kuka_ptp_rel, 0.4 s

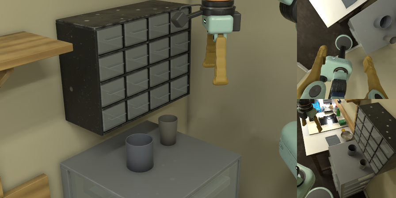R joints -5 18 52 0 110 5, 332 24 1245, 0 0 -100, 0 -100 0, 100. Torso joints 812. Camera 511 864 1531, -4 -92 -38, -100 5 -2

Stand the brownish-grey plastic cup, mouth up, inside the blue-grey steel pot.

PTP_REL {A1 2.10, A2 -4.30, A3 8.56, A4 0.12, A5 -6.06, A6 -0.07}
